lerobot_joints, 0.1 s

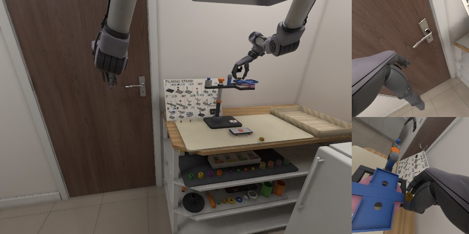R joints 38 23 62 55 -93 -76, 580 -378 301, 1 -1 -100, 35 93 -1, 29, tips 15 25 125, 22 68 125, 5 68 126, -11 40 66, -27 38 59. L joints 21 21 79 22 -64 -4, 593 424 272, 0 0 -100, -100 0 0, 96, tips 15 12 123, 26 -105 124, 5 -106 125, -16 -106 122, -40 -102 103. Torso joints 788. Base. Camera -417 247 471, 91 -18 -38, -19 -98 1
{"right_j1.pos": 37.7, "right_j2.pos": 23.5, "right_j3.pos": 62.2, "right_j4.pos": 54.7, "right_j5.pos": -93.1, "right_j6.pos": -75.6, "right_grip.pos": 30, "right_thumb_x.pos": 14.8, "right_thumb_y.pos": 24.8, "right_thumb_z.pos": 124.7, "right_index_x.pos": 22.4, "right_index_y.pos": 68.1, "right_index_z.pos": 125.5, "right_middle_x.pos": 5.0, "right_middle_y.pos": 68.4, "right_middle_z.pos": 125.9, "right_ring_x.pos": -11.3, "right_ring_y.pos": 39.8, "right_ring_z.pos": 66.2, "right_little_x.pos": -27.1, "right_little_y.pos": 37.7, "right_little_z.pos": 59.2, "left_j1.pos": 21.1, "left_j2.pos": 20.8, "left_j3.pos": 78.8, "left_j4.pos": 22.3, "left_j5.pos": -63.7, "left_j6.pos": -4.4, "left_grip.pos": 100, "left_thumb_x.pos": 15.0, "left_thumb_y.pos": 12.0, "left_thumb_z.pos": 123.1, "left_index_x.pos": 25.9, "left_index_y.pos": -105.4, "left_index_z.pos": 124.4, "left_middle_x.pos": 5.0, "left_middle_y.pos": -106.2, "left_middle_z.pos": 125.3, "left_ring_x.pos": -16.1, "left_ring_y.pos": -106.4, "left_ring_z.pos": 121.7, "left_little_x.pos": -39.7, "left_little_y.pos": -102.0, "left_little_z.pos": 103.2, "t1.pos": 788.0, "forward.pos": 0.0, "left.pos": 0.0, "turn_left.pos": 0.0}

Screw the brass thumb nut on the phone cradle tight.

{"right_j1.pos": 40.7, "right_j2.pos": 22.8, "right_j3.pos": 57.4, "right_j4.pos": 54.2, "right_j5.pos": -96.2, "right_j6.pos": -81.7, "right_grip.pos": 30, "right_thumb_x.pos": 14.7, "right_thumb_y.pos": 24.4, "right_thumb_z.pos": 124.7, "right_index_x.pos": 22.5, "right_index_y.pos": 68.1, "right_index_z.pos": 125.5, "right_middle_x.pos": 5.0, "right_middle_y.pos": 68.4, "right_middle_z.pos": 125.9, "right_ring_x.pos": -11.4, "right_ring_y.pos": 39.8, "right_ring_z.pos": 66.3, "right_little_x.pos": -27.4, "right_little_y.pos": 37.6, "right_little_z.pos": 59.3, "left_j1.pos": 21.1, "left_j2.pos": 20.8, "left_j3.pos": 78.8, "left_j4.pos": 22.4, "left_j5.pos": -63.7, "left_j6.pos": -4.4, "left_grip.pos": 100, "left_thumb_x.pos": 15.0, "left_thumb_y.pos": 12.0, "left_thumb_z.pos": 123.1, "left_index_x.pos": 25.9, "left_index_y.pos": -105.4, "left_index_z.pos": 124.4, "left_middle_x.pos": 5.0, "left_middle_y.pos": -106.2, "left_middle_z.pos": 125.3, "left_ring_x.pos": -16.1, "left_ring_y.pos": -106.4, "left_ring_z.pos": 121.7, "left_little_x.pos": -39.7, "left_little_y.pos": -102.0, "left_little_z.pos": 103.2, "t1.pos": 787.9, "forward.pos": 0.0, "left.pos": -0.1, "turn_left.pos": 0.0}
